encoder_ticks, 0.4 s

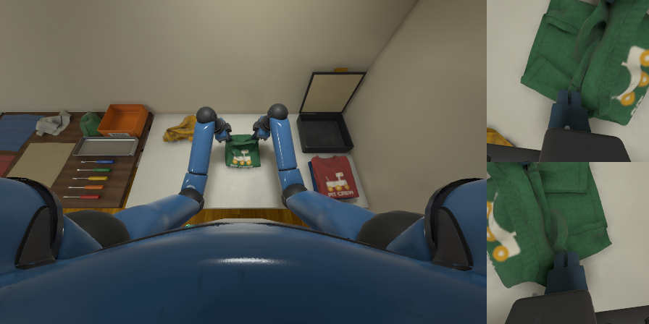R joints -11 21 94 16 -100 -71, 582 -60 121, 19 31 -93, 98 -10 17, 2. L joints -10 18 98 15 -100 -65, 574 75 120, 22 -29 -93, -96 -22 -16, 2. Torso joints 670. Base. Head 0 63. Camera 93 0 796, 46 0 -89, 0 -100 0
1928,2287,3116,2231,911,1246,2,1938,2256,3162,2217,914,1314,2,670,0,0,2048,2050,2764

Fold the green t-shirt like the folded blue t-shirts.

1937,2374,2940,2243,922,1232,1,1953,2333,3005,2236,918,1309,1,670,0,0,2048,2050,2764
